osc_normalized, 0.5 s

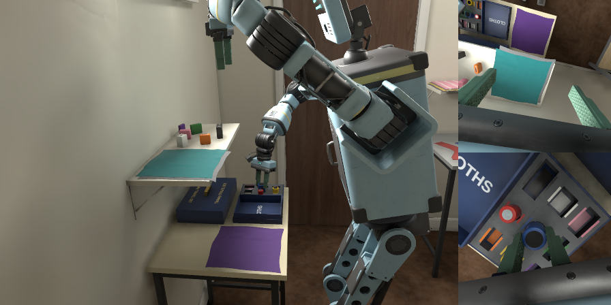R 369 -306 58, 11 15 -98, 81 -58 0, 33. L 417 115 656, 0 0 -100, 0 100 0, 110. Base. Camera 230 1091 751, 18 -92 -35, -98 -17 -8

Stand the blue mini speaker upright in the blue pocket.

[0.001, -0.001, -0.084, 0.000, 0.001, 0.013, 0.46, 0.000, 0.000, 0.000, 0.000, 0.000, 0.000, -1.00, 0.000, 0.000, 0.000]
